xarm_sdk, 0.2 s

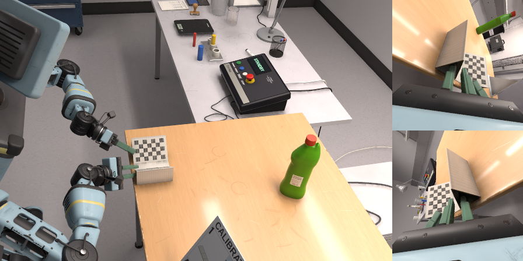R 533 -50 35, 83 37 -42, -3 -71 -70, 16. L 535 49 39, 81 -42 -41, -2 -71 71, 16. Base. Camera 415 -1038 1154, 23 70 -67, 97 -24 8
right.set_servo_cartesian([532.9, -49.6, 35.5, -120.9, -35.4, -46.6])
right.set_gripper_position(125)
left.set_servo_cartesian([535.4, 48.9, 38.5, 119.9, -35.5, 43.9])
left.set_gripper_position(125)
base.move(0.0, 0.0, 0.0)

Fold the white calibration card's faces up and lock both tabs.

right.set_servo_cartesian([498.2, -50.1, 37.5, -120.9, -35.5, -46.6])
left.set_servo_cartesian([501.4, 52.1, 40.5, 119.9, -35.5, 44.0])
base.move(0.0, -0.2, 0.0)
